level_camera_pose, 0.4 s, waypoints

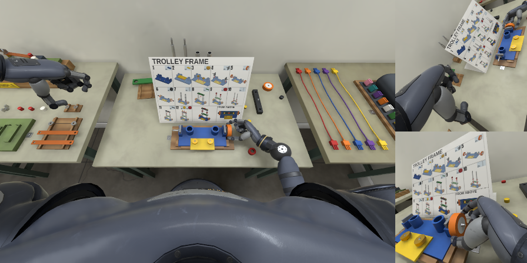R 150 568 295, -87 48 14, 1 -26 97, 34, tips 14 13 124, 15 79 125, 6 45 63, -10 43 56, -22 42 51. L -350 310 266, 0 100 0, -64 0 -77, 31, tips 16 -15 107, 16 -78 107, 6 -44 74, -10 -40 66, -21 -39 60. Base. Head 0 63. Camera 612, 0 89 45, 100 0 0
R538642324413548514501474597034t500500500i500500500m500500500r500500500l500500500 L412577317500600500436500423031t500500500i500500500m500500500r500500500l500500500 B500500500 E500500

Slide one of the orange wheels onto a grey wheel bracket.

R538642324413548513501475597042t500494500i500507500m500500501r500499501l501499500
